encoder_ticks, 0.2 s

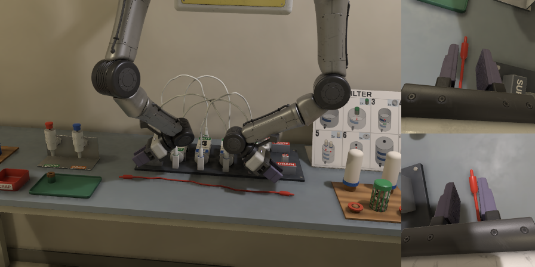R joints -6 14 -83 75 -4 -114 1, 14 -165 62, -8 -80 -60, -99 11 -1, 28. L joints -30 13 -32 84 -44 -97 -35, 46 292 69, -10 82 -56, 99 11 -1, 28. Torso joints 633. Base. Camera -1172 -33 678, 92 9 -38, 11 -99 2
1983,2208,1109,2905,2007,750,2064,28,1703,2193,1687,3009,1551,946,1650,28,633,0,0,2048

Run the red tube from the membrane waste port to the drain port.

1946,2169,1171,2833,1927,748,2014,28,1716,2188,1689,2963,1545,960,1669,28,632,0,0,2048
